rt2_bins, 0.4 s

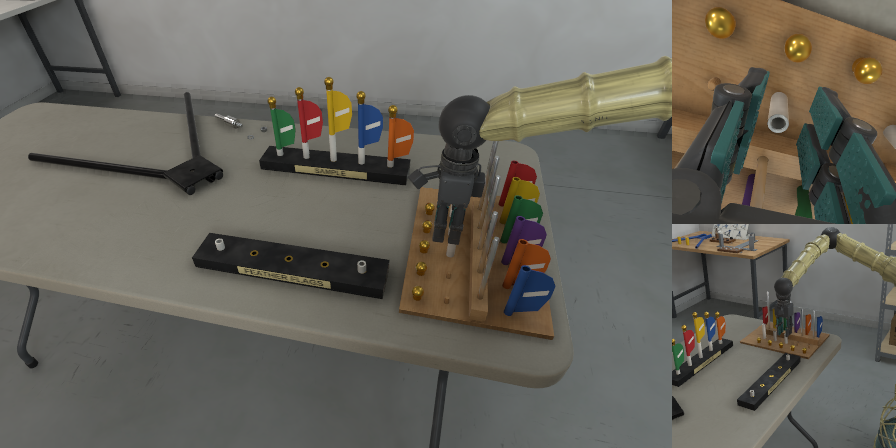R 696 -324 827, 0 0 -100, 75 -66 0, 34. Camera 235 129 1394, 68 -31 -66, -45 -89 -5

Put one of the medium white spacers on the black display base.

0 128 127 119 128 128 128 177
